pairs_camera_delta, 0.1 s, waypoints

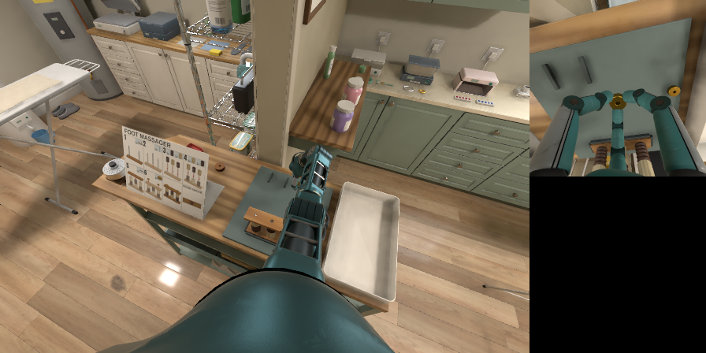R 145 29 921, 0 61 79, 44 71 -55, 19, tips 0 -17 152, 15 9 152, -17 10 153. Base. Camera 849, 0 -61 -79

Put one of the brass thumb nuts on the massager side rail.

position x=+0 y=-7 z=-9 rotation rx=+0.4 ry=-0.2 rz=-0.5 grip=-15 thumb thumb_x=+0 thumb_y=+17 thumb_z=-9 index index_x=-20 index_y=-11 index_z=-13 middle middle_x=+22 middle_y=-12 middle_z=-13 | base forward=+0 left=+0 turn_left=+0.0
